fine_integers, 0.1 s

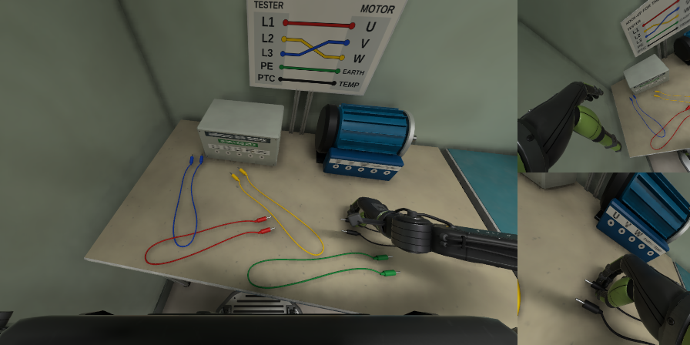R 353 -306 15, 5 7 -100, 98 -18 4, 8, tips 15 34 125, 24 56 125, 6 57 125, -10 40 62, -21 39 56. L 326 274 628, 0 0 -100, -100 0 0, 96, tips 15 12 123, 21 -106 124, 4 -106 125, -13 -107 122, -28 -104 102. Base. Head 0 52. Camera 96 0 584, 62 0 -78, 0 -100 0
35308,-30590,1528,-24008,-19938,-1287,821,1516,3362,12453,2417,5647,12533,621,5719,12526,-966,3988,6242,-2083,3932,5647,32616,27407,62759,22223,-22194,26,9600,1505,1197,12309,2111,-10564,12424,400,-10618,12530,-1256,-10691,12154,-2815,-10436,10223,0,0,0,7,9014

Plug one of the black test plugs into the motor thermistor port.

35348,-30629,1496,-24020,-19945,-1293,0,1717,5289,11764,2212,4642,12140,611,4821,12127,-963,3985,5896,-2070,3934,5404,32625,27398,62759,22221,-22191,15,9600,1503,1196,12309,2112,-10564,12424,400,-10618,12530,-1257,-10692,12154,-2816,-10436,10223,7,8,1,11,9008
